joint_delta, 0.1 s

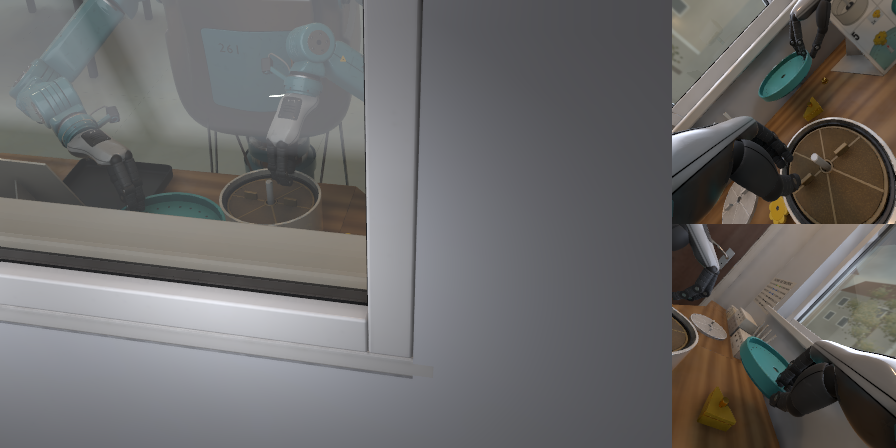R joints 64 31 -39 94 67 -48 -14, 657 -81 163, 32 38 -87, 56 67 50, 2, tips 15 37 125, 21 54 126, 4 56 125. L joints 59 31 -40 130 35 -108 47, 502 138 139, 0 0 -100, -98 18 0, 19, tips 16 -31 124, 21 -64 125, 4 -65 125. Torso joints 168. Camera 1743 443 960, -79 -14 -59, -15 99 -3

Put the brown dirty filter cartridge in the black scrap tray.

R499501501501501501500498t503511497i499492497m500496498 L500500501500501501499503t499502501i500498500m499500501
